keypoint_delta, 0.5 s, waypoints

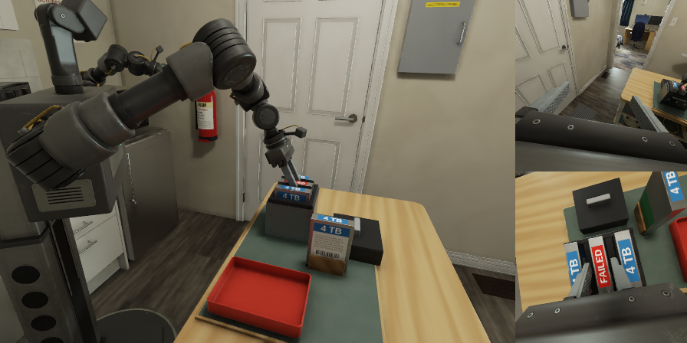R 120 339 762, 45 88 -14, -30 0 -95, 36. L -305 95 1267, 95 29 14, 10 16 -98, 110. Camera 1354, 1 38 93, 100 -3 0

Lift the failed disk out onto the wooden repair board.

R506510499492501478505500520 L500500500500500500500500500
